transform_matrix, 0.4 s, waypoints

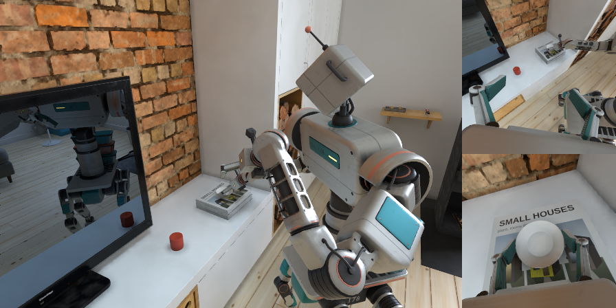R 416 -649 89, 50 -55 -67, -74 -67 0, 107. L 480 27 546, 8 -74 -67, -99 2 -14, 144. Camera 721 876 994, -21 -90 -39, -97 23 -2
right matrix: 0.450 -0.741 0.499 0.416 -0.501 -0.672 -0.546 -0.649 0.740 -0.005 -0.673 0.089; gripper: 0.107
left matrix: -0.112 -0.991 0.078 0.480 -0.673 0.018 -0.739 0.027 0.731 -0.136 -0.669 0.546; gripper: 0.144

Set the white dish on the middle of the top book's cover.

right matrix: 0.449 -0.741 0.500 0.415 -0.502 -0.672 -0.545 -0.649 0.739 -0.006 -0.673 0.089; gripper: 0.132
left matrix: -0.113 -0.991 0.078 0.480 -0.673 0.018 -0.739 0.027 0.731 -0.136 -0.669 0.547
